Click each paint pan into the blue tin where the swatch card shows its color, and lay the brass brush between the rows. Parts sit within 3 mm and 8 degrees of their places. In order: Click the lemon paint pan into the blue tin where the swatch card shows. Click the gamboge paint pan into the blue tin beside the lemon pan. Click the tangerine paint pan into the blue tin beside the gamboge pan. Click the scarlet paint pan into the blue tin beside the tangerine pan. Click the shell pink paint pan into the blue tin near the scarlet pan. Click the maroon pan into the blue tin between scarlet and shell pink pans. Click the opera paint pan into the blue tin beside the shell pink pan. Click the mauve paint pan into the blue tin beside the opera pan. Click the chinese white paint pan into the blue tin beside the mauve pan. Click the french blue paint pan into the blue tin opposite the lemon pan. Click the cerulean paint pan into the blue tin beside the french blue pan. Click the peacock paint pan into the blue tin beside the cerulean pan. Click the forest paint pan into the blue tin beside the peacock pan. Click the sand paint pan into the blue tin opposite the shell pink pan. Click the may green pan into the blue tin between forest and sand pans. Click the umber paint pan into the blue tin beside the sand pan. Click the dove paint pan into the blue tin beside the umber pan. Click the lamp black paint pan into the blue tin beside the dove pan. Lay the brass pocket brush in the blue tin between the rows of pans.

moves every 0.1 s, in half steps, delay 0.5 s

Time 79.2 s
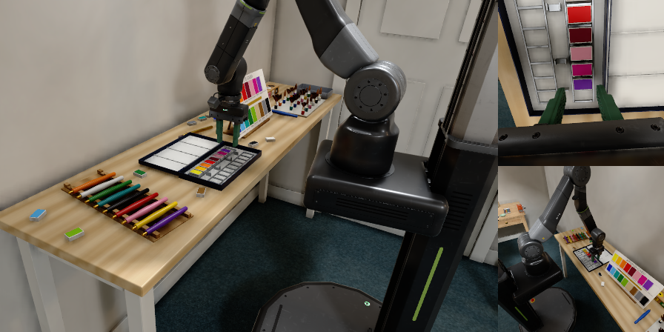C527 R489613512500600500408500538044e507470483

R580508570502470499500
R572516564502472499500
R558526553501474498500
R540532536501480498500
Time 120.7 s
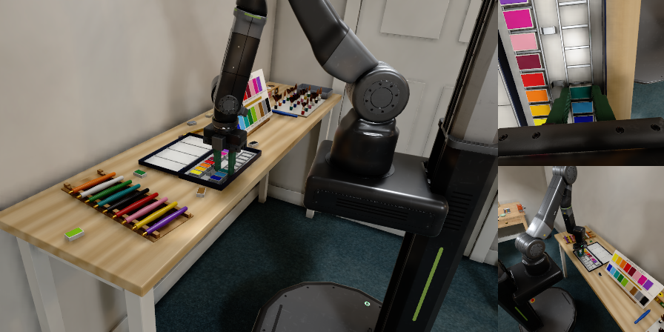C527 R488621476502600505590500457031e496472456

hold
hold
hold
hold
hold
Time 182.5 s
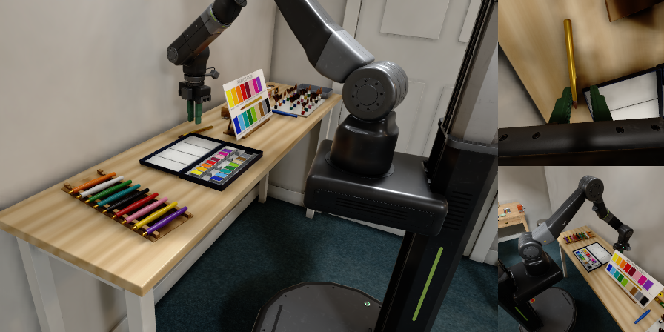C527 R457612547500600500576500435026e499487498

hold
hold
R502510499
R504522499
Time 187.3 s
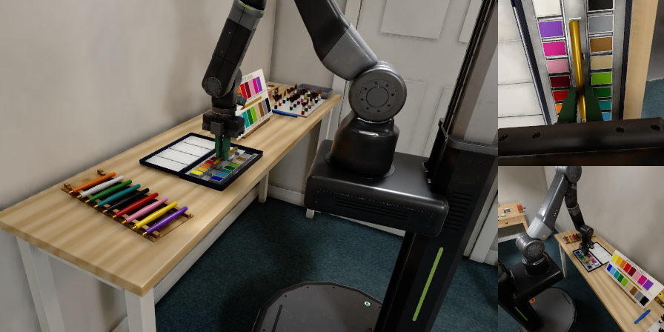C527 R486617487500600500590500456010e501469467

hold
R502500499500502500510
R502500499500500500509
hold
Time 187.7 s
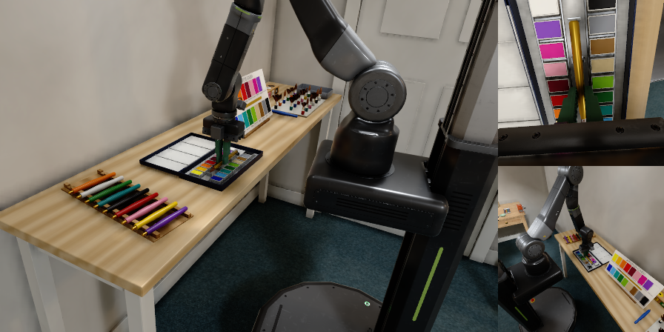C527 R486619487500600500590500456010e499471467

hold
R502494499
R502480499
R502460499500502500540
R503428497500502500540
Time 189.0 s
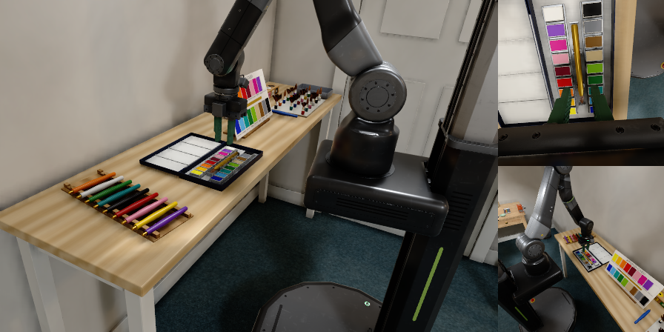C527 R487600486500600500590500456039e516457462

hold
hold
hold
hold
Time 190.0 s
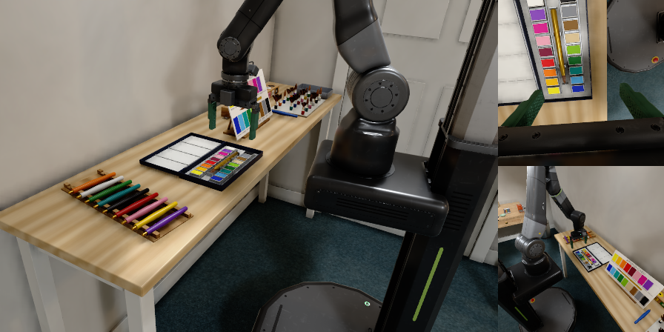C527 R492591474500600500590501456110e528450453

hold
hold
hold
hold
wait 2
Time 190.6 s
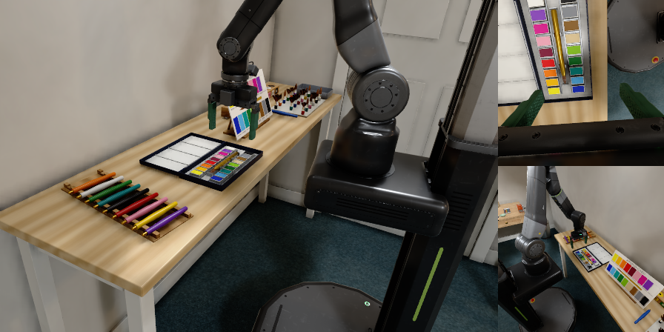C527 R492591475500600500590500456110e528450454

hold
hold
hold
hold
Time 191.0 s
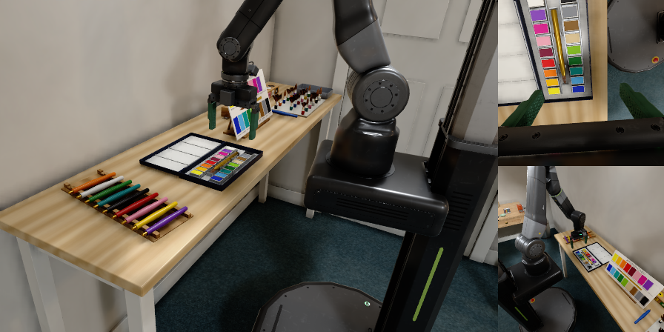C527 R492591475500600500590501456110e528450454

done
